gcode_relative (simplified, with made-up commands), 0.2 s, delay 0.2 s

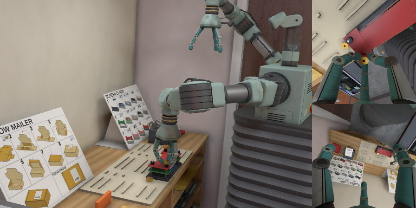R 382 1 512, 0 0 -100, 0 100 0, 142, tips 0 -82 147, 71 41 147, -71 41 147. L 356 371 89, 0 0 -100, 13 -99 0, 18, tips 0 17 146, 15 -7 146, -16 -7 146. Base. Camera -283 1517 577, 51 -84 -20, -85 -53 6

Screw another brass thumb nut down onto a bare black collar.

T1 G91 G1 X-0.3 Y0.1 Z0.1
T2 G91 G1 X-0.6 Y-0.7 Z-0.2 A0.1 B0.0 C-20.6 S3.0
T2 M100 (thumb) 0.0 0.3 0.9
T2 M100 (middle) -0.1 -2.0 1.4
